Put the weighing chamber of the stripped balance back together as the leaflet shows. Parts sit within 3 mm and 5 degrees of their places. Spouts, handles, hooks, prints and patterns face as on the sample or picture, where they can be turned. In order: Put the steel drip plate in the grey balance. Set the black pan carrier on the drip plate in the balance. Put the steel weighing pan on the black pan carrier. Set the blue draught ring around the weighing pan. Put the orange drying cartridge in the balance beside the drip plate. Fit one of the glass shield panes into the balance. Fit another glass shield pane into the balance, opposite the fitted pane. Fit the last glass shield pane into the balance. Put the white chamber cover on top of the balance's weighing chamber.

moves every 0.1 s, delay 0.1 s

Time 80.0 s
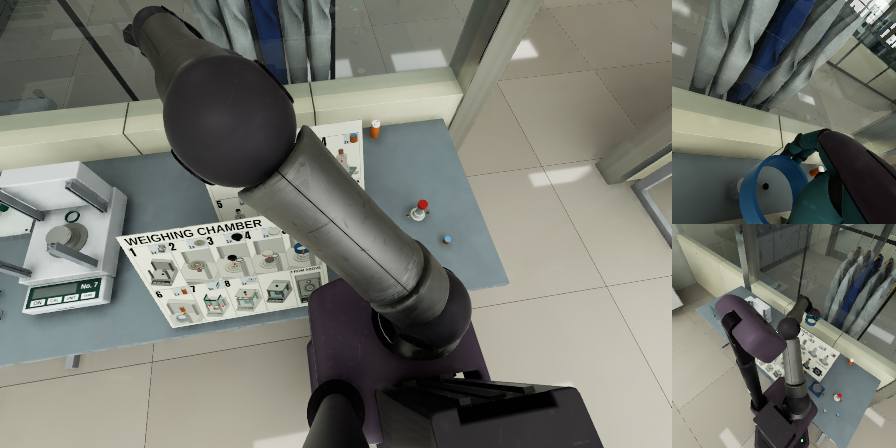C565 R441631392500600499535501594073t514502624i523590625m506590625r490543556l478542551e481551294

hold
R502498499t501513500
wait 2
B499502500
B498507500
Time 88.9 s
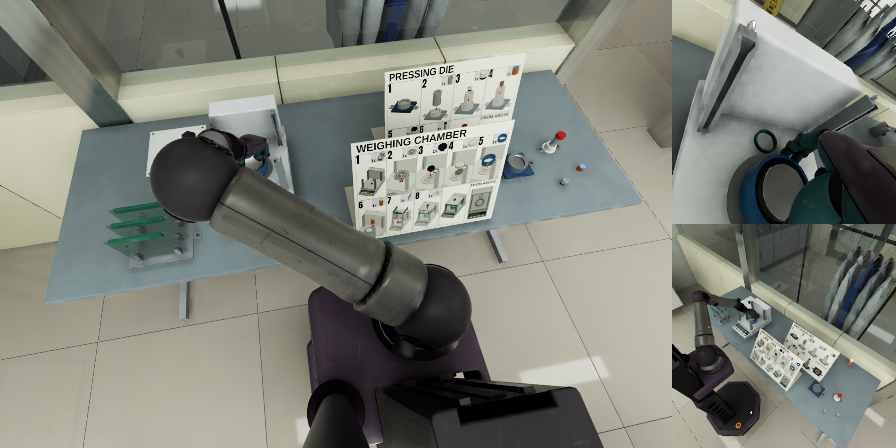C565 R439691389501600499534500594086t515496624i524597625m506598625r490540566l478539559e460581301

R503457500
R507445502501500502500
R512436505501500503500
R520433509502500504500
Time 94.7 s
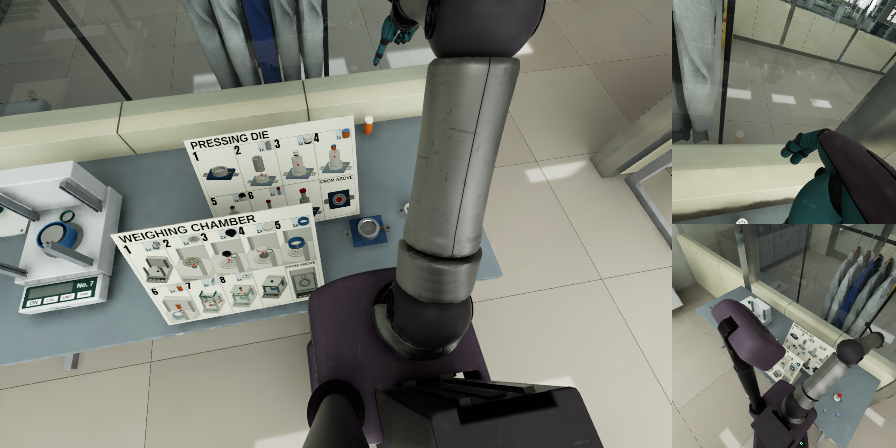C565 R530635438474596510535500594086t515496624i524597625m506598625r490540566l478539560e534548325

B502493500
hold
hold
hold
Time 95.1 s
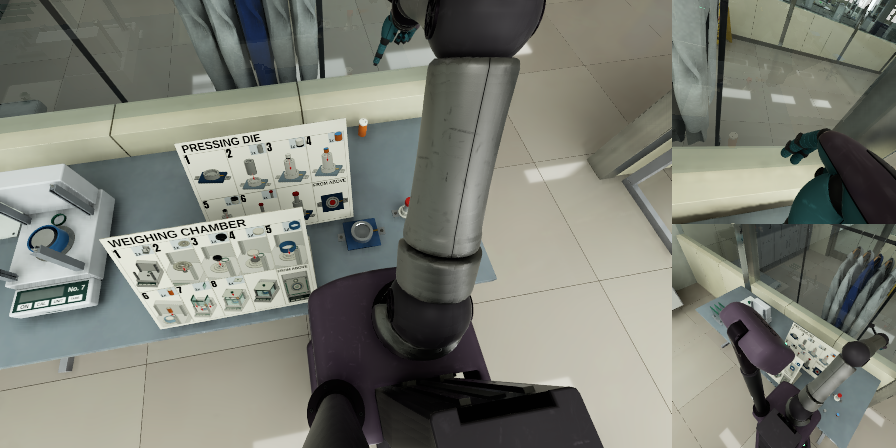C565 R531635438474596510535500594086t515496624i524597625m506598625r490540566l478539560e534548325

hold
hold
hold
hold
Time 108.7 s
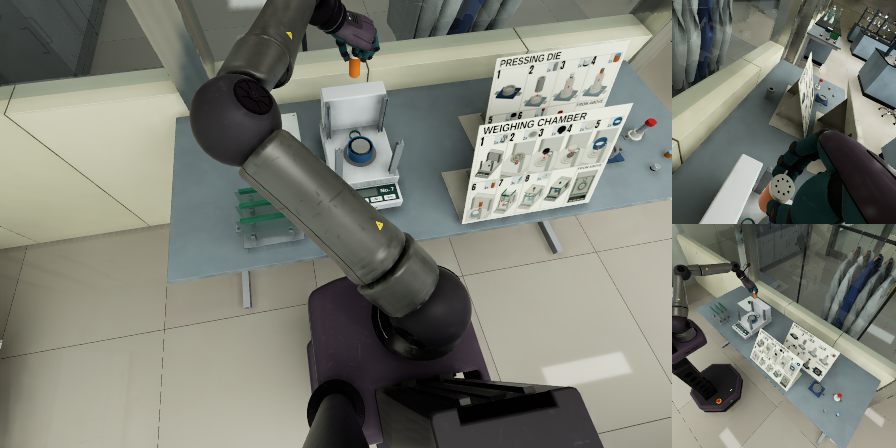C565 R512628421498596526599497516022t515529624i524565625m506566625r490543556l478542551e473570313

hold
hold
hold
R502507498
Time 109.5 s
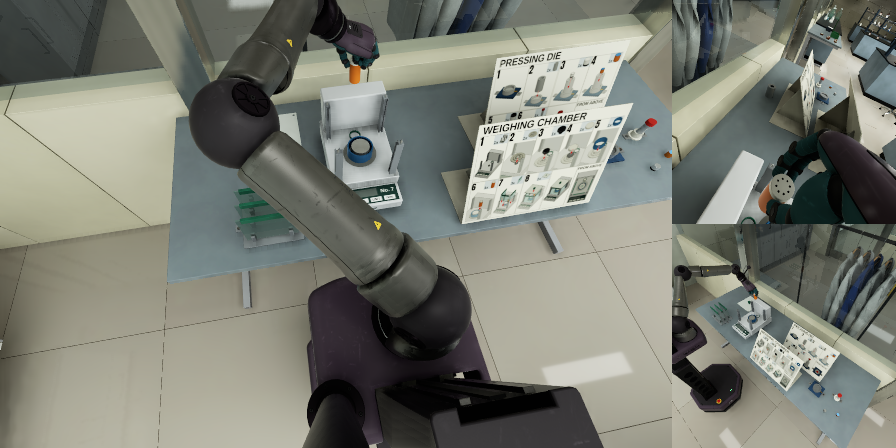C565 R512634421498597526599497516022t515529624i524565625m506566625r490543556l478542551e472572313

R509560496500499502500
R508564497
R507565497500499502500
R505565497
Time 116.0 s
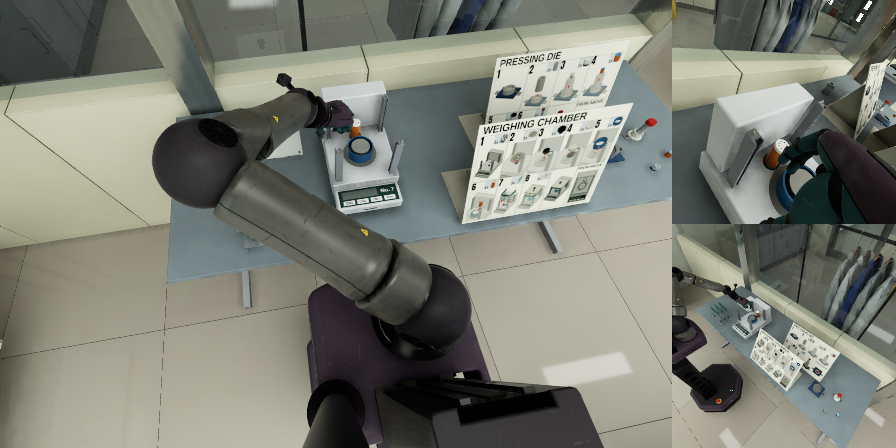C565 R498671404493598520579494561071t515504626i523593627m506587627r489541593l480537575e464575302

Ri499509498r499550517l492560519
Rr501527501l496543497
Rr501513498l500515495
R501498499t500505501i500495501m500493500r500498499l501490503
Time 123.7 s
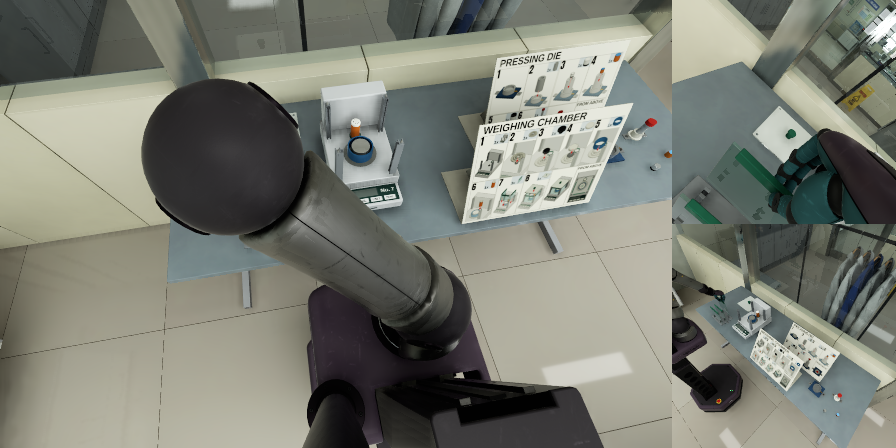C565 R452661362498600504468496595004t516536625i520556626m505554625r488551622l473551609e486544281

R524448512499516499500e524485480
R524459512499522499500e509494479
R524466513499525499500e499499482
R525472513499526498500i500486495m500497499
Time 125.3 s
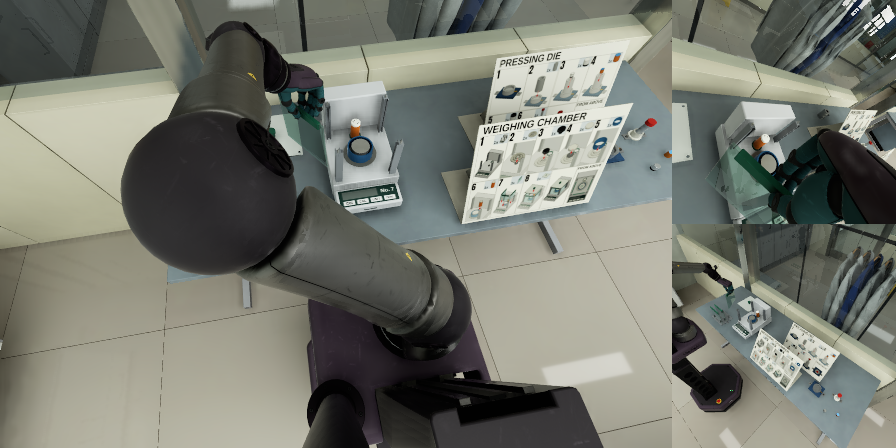C565 R482629379505600498562498579004t516536625i521556626m504554625r488551622l473551609e482546276

R529492515499526498500
R531492516499526499500t499519493
R533492517499526499500
R536491519499526499500
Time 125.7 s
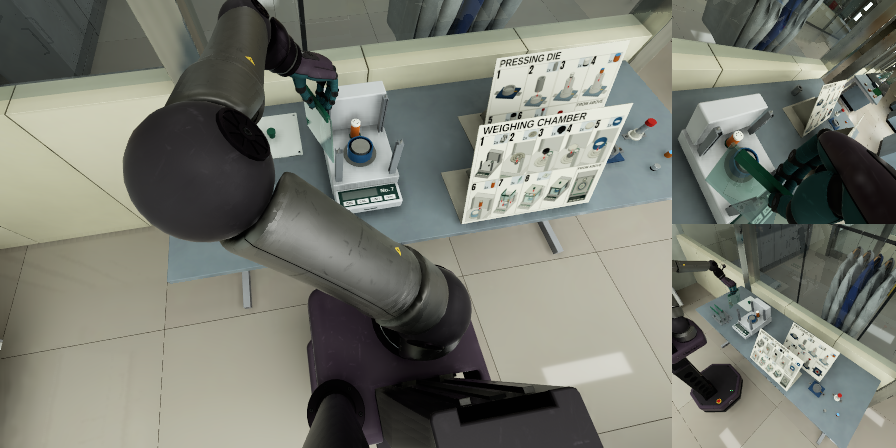C565 R491627384506600495581498558004t516536625i521556626m504554625r488551622l473551609e477551283

R540490521499524499500
R548488526500518499500
R556487530500511499500
R562485533
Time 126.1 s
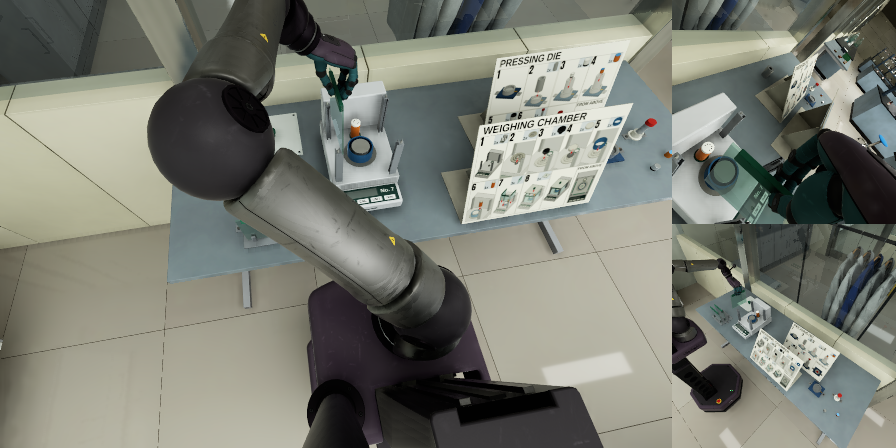C565 R503624391505600493594497535004t516536625i521556626m504554625r488551622l473551609e476556295

R564484534
R563485533
R559486530
R548488524
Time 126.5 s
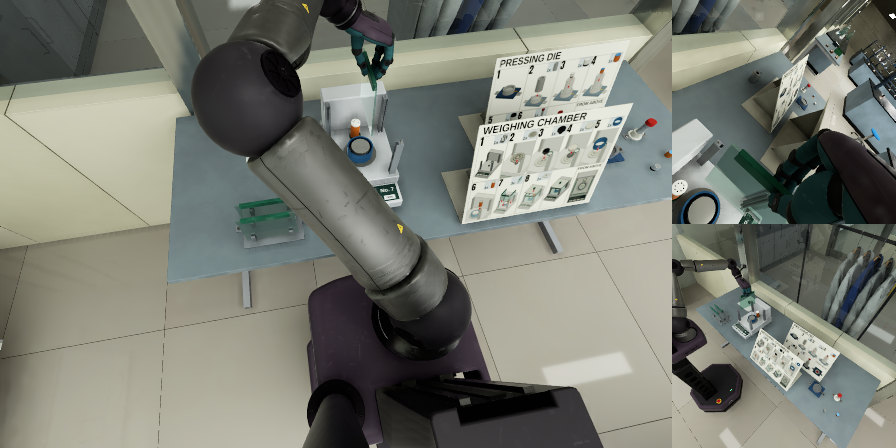C565 R522620402506600492595497531004t516536625i521556626m504554625r488551622l473551609e482556307

R536491518
R522494510
hold
hold
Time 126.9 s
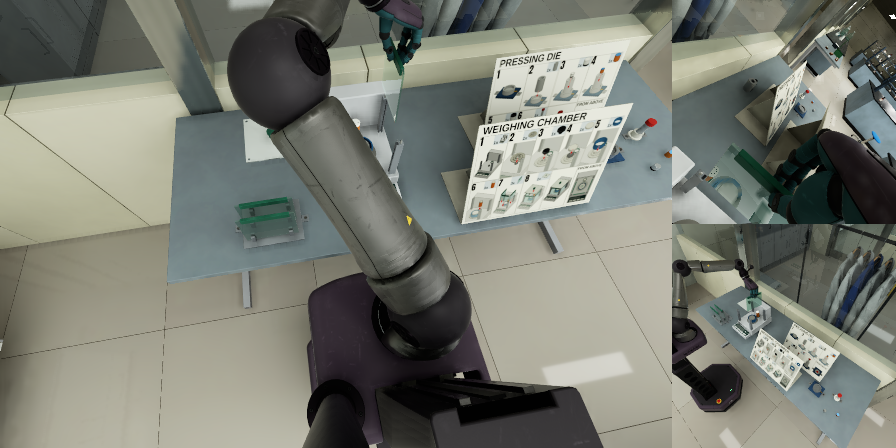C565 R534617409506600493595497531004t516536625i521556626m504554625r488551622l473551609e487557315

hold
hold
B499496501
B497487505
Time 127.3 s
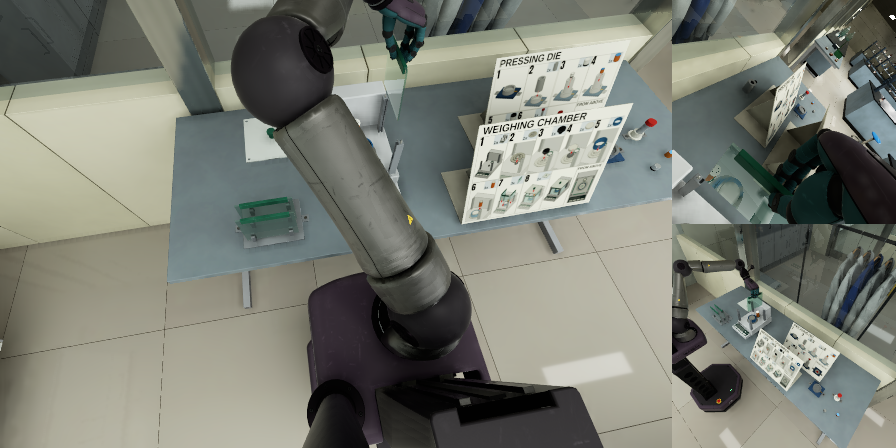C565 R535617409506600493595497531004t516536625i521556626m504554625r488551622l473551609e488557315

B496479508
B496480507
Ri499485494m500498499
hold
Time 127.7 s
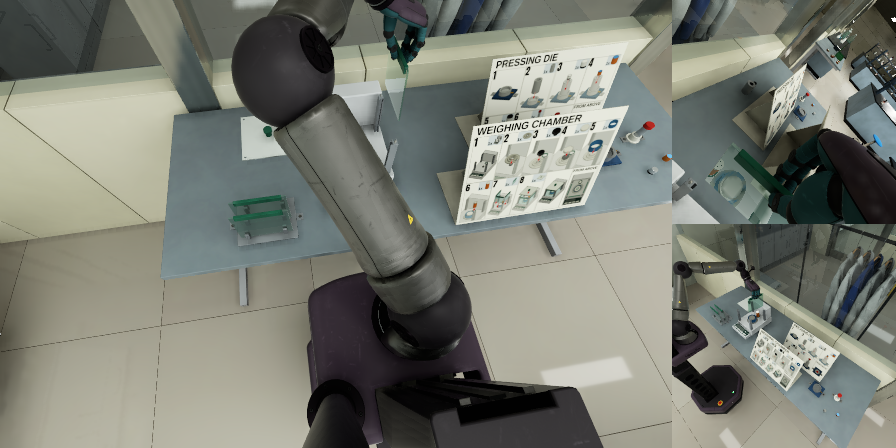C565 R536617409506600493595497531004t516536625i521556626m504554625r488551622l473551609e487557315

hold
hold
hold
hold
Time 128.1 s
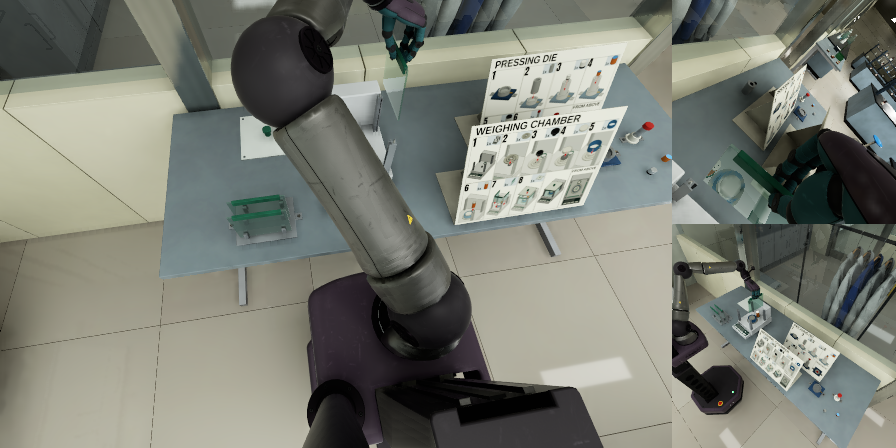C565 R535617409506600493595497531004t516536625i522555626m504554625r488551622l473551609e488557315

hold
hold
R501506498
R502514498501500501500
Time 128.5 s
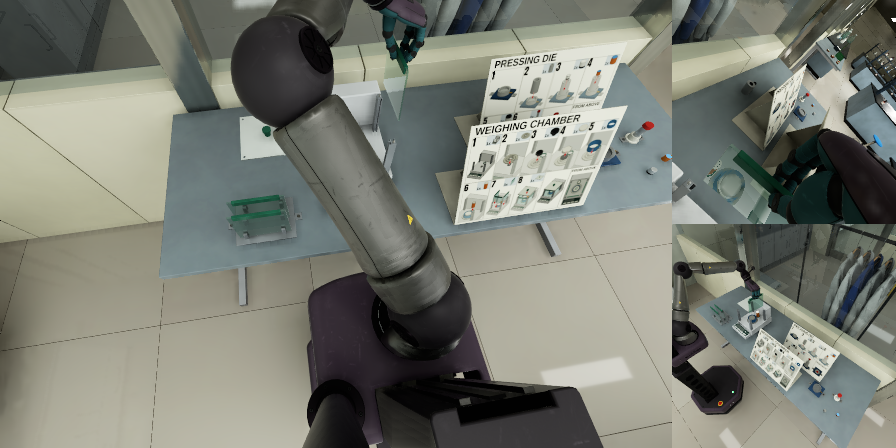C565 R535617409506600493595497531004t516536625i522555626m504554625r488551622l473551609e488557315

R502522498501500502500
R502525498
R502523498501500502500
R502519498
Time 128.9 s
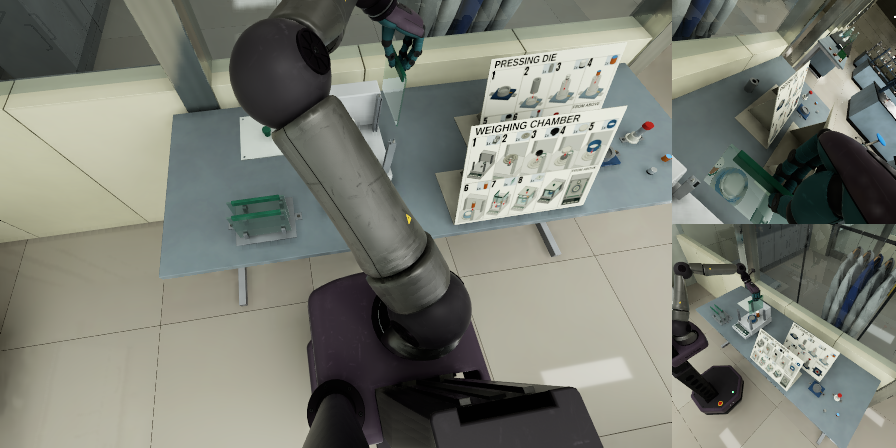C565 R535623409504600494595498531004t516536625i522555626m504554625r488551622l473551609e487558316

R501511499
hold
R501501499
hold
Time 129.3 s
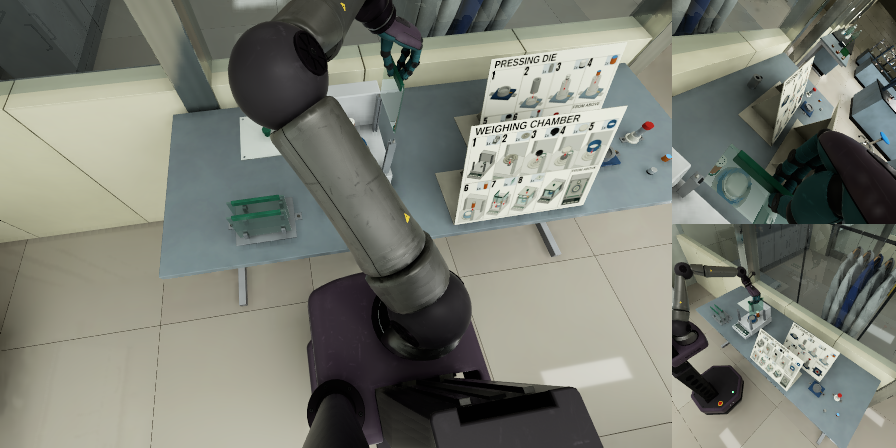C565 R535628409503600494595499531004t516536625i522555626m504554625r488551622l473551609e486559316

hold
hold
R501504499
R501508500
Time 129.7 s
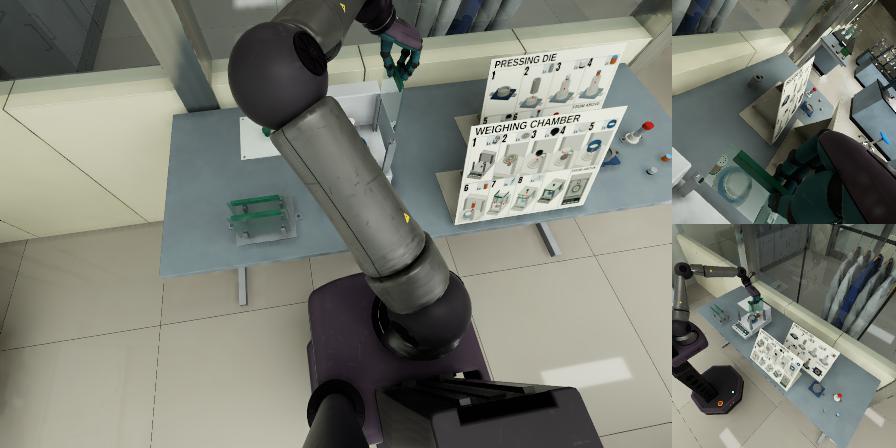C565 R535628409503600494595499531004t516536625i522555626m504554625r488551622l473551609e486559316

hold
R502504499
hold
hold
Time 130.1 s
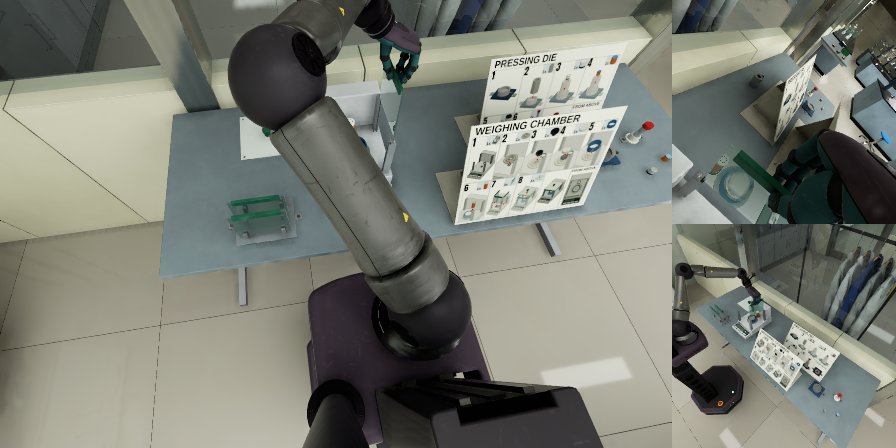C565 R536631409503600494595499531004t516536625i522555626m504554625r488551622l473551609e486560317

R501499499
hold
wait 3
R501501499t500518493m500499499
R501502500
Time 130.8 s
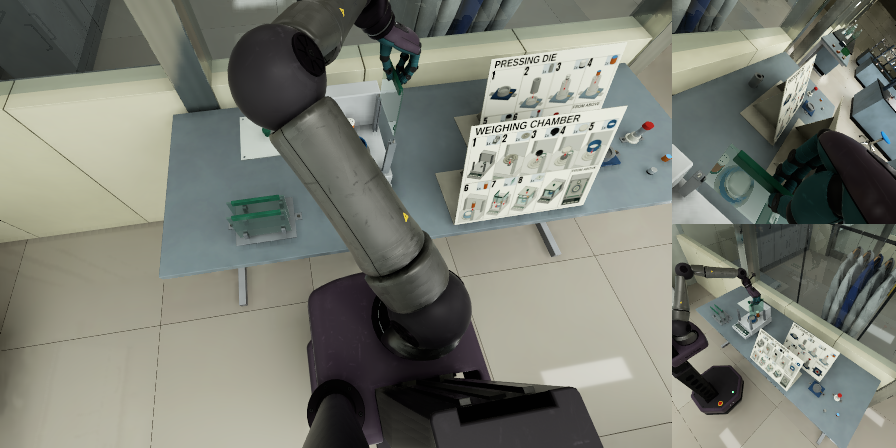C565 R535631409503600494595499531004t516536625i522555626m504554625r488551622l473551609e486560317

R501504500
R501503500
R501503500
R501503500
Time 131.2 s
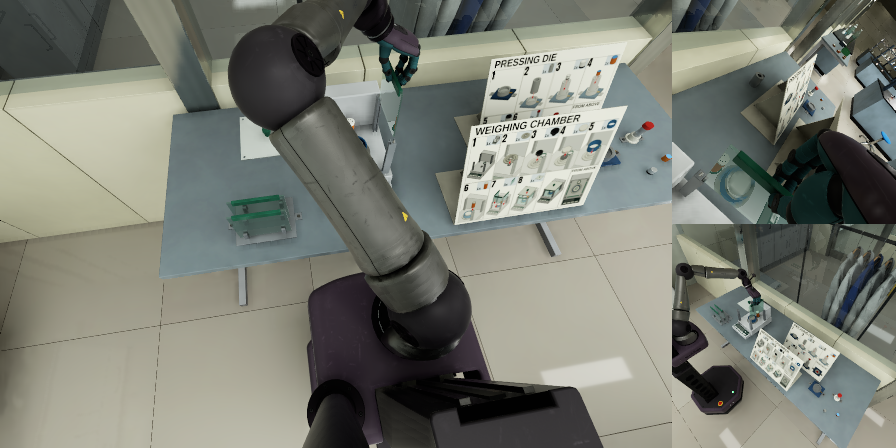C565 R535632409503600494595499531004t516536625i522555626m504554625r488551622l473551609e486560317

R502503500
R502504500
R501504500
R501504499
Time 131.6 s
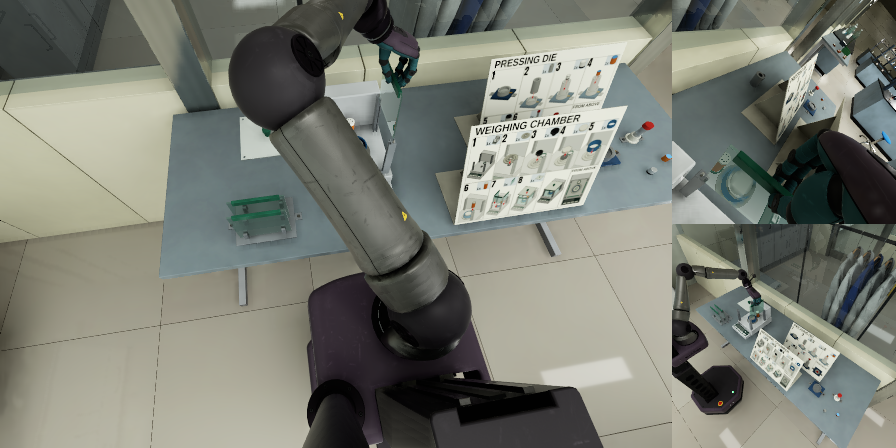C565 R535634410503600494595499531004t516536625i522555626m504554625r488551622l473551609e486561318

R501504498501501500500
R502504496502501501500
R502504495503500501500
R502502495503500501500
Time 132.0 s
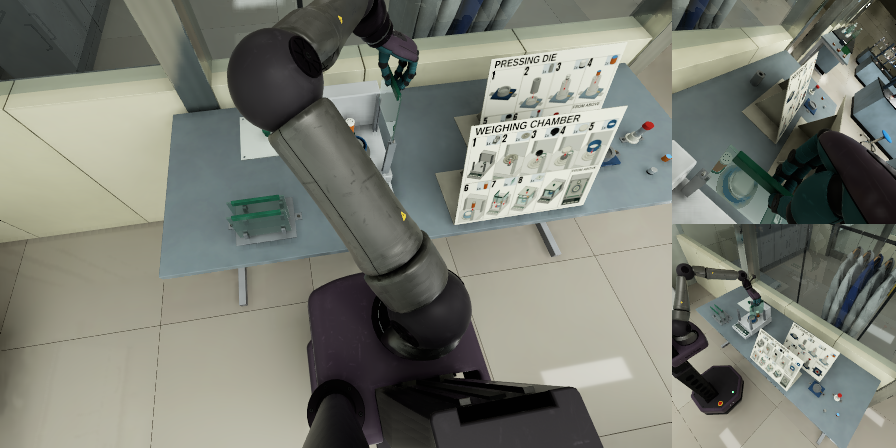C565 R535635409503600495595499530004t516536625i522555626m504554625r488551622l473551609e485561318

hold
Rm500499500
R501499499
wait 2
R502503497502500500500
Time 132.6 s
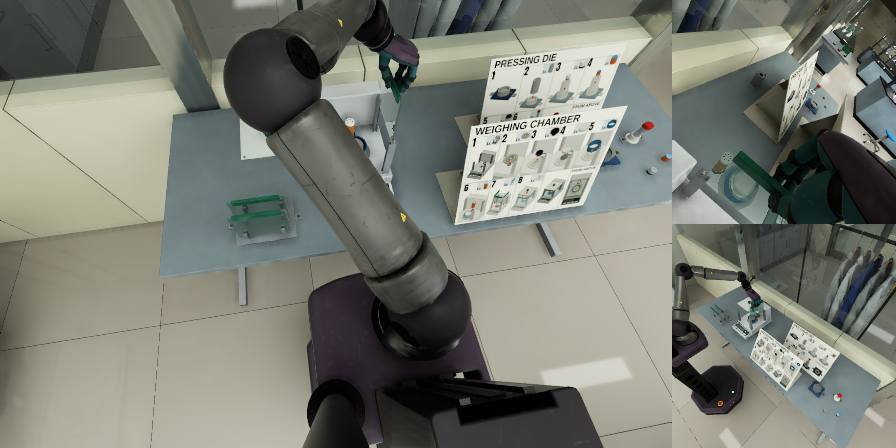C565 R536636409502600497595498530004t516536625i522555626m504555626r488551622l473551609e485561317

R502507495503501500500
R502513493504501501500
R502518494504501501500
R503525495
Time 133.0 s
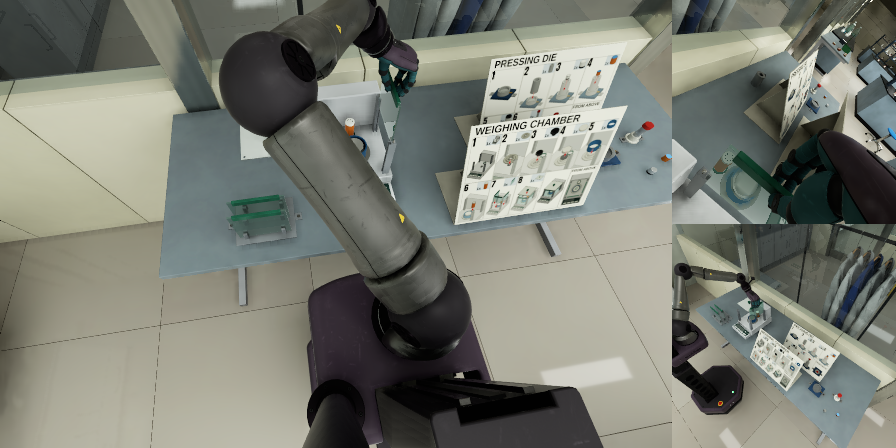C565 R536639408502600500596498530004t516536625i522555626m504555626r488551622l473551609e484561316

R502530496
R502534497501500500500
R501534498
R502535498
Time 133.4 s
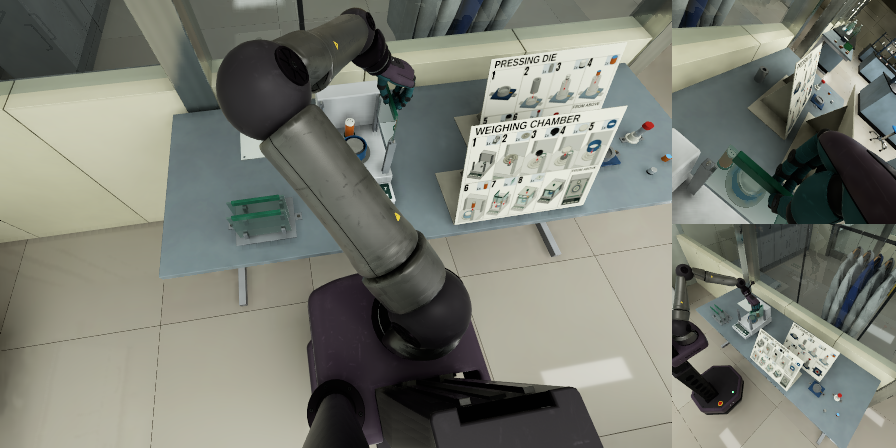C565 R536649407502600502596498529004t516536625i522555626m504555626r488551622l473551609e482564317

R501534499
R501532499
R502527499
R502522499
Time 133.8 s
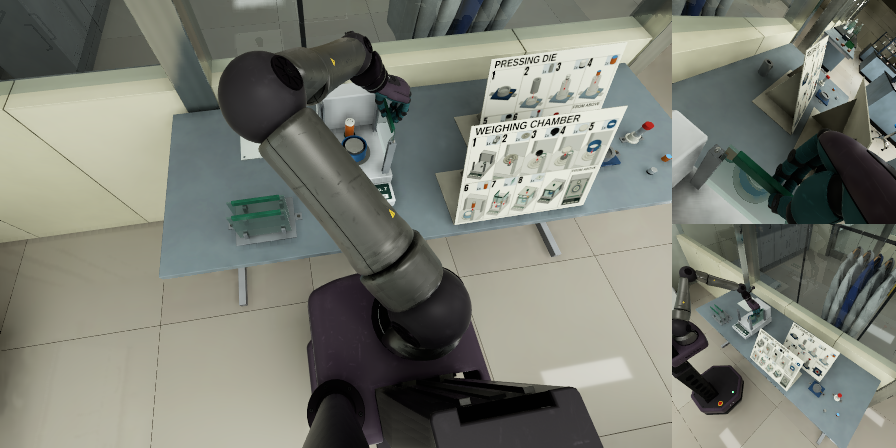C565 R536660407502600503596497529004t516536625i522555626m504555626r488551622l473551609e480569320

R501517499
R501512499
R501508499
R501505499
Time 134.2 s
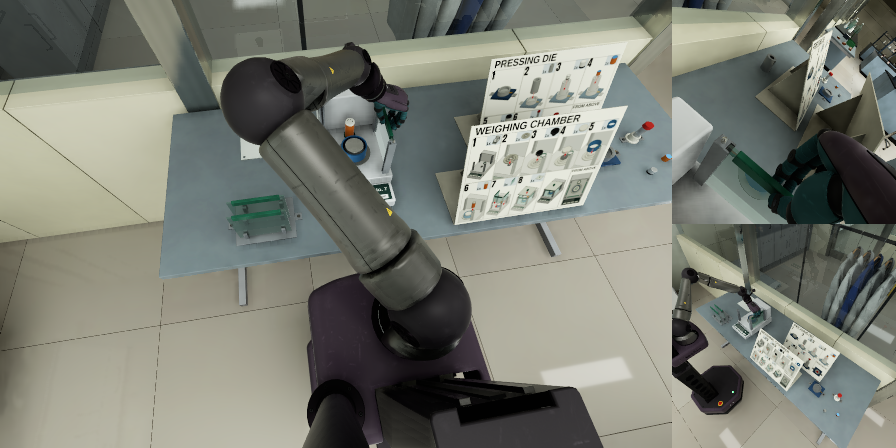C565 R536665407502600503596497529004t516535625i522555626m504554625r488551622l473551609e479572322

hold
hold
Rt500514496i498489495m499500500
Rt500505499i499496499m499500500r500499499
Rt500499500i500501500m500501500r500501500l500501500
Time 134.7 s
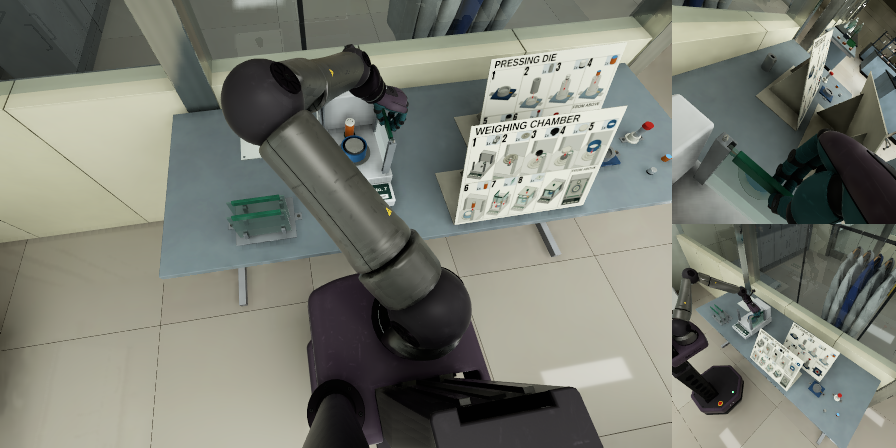C565 R536666407502600503596497529005t516535625i521555626m504554625r488551622l473551609e479573323

Rt500497500i501504500m501504500r500504500l500504500
Rt500495500i501505500m501506500r500505500l499505500
Rt500495499i500508499m500507500r500509499l500510500
Rt500498500i499505500r500509500
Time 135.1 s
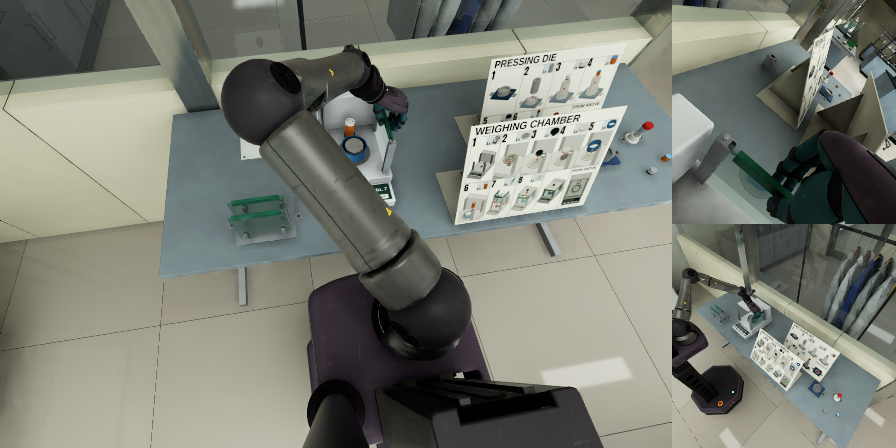C565 R536666407502600503596497529013t515531625i522559626m504559625r488555622l472555609e479573323

Rt500501500l500507500
Ri499500500r500503500l500505500
hold
hold
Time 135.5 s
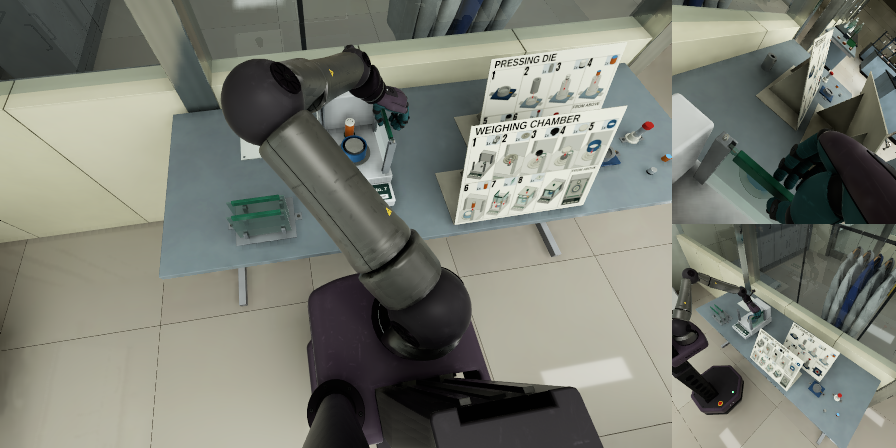C565 R536666407502600503596497529017t516531625i521563626m504563625r488563622l472564609e479573323

R501491499t499498500i500502500m500502500r500503500l500503500
R500482498
R494471494m500502500r500502500
R484465488
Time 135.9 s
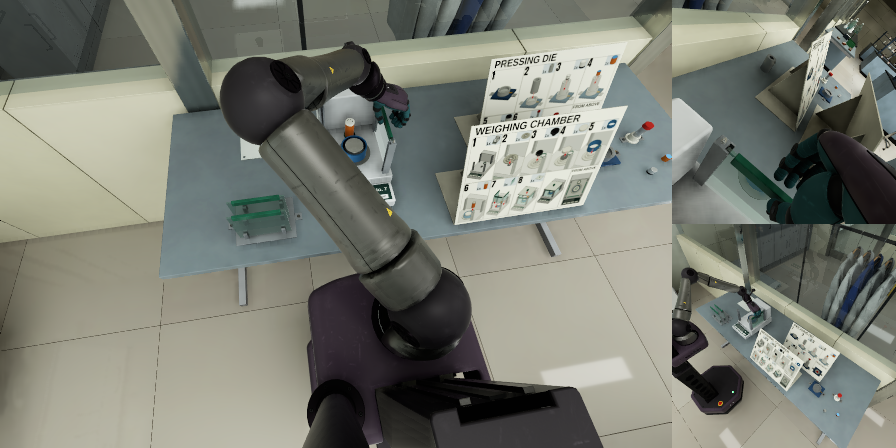C565 R536663407502600503596497529020t515530625i521564625m504564625r488565621l472567609e479572322

R469470479
R455480471
R448490467500497500500
R447494466500493500500
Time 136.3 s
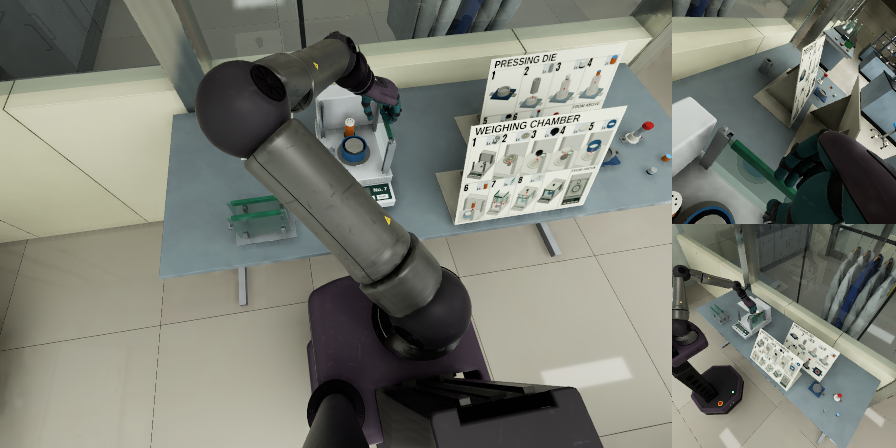C565 R525655400502600503596497529021t515529625i521565626m504565625r488565621l472567609e476566313

R454496469500487500500
R461497473500482500500
R467498477500478500500
R470498480500476500500
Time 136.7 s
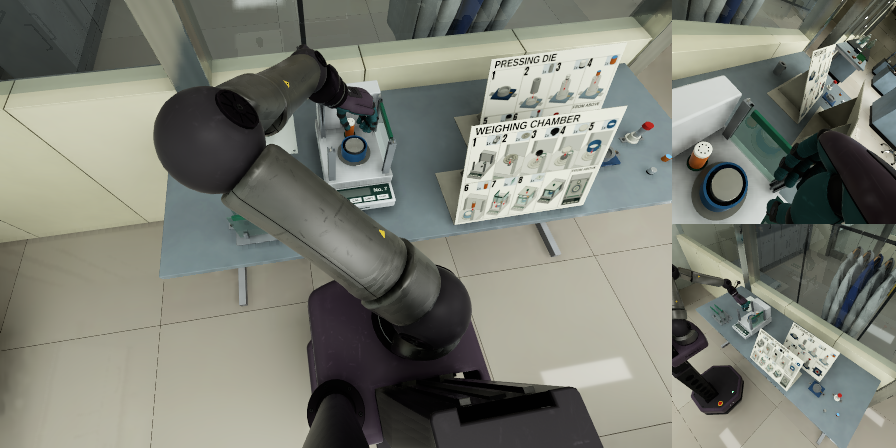C565 R511654391502600503590497543021t515529625i521565626m504565625r488565621l472567609e471562299

R472498481500475500500
R474498482500475500500
R475498483500475499500
R476498484500475499500
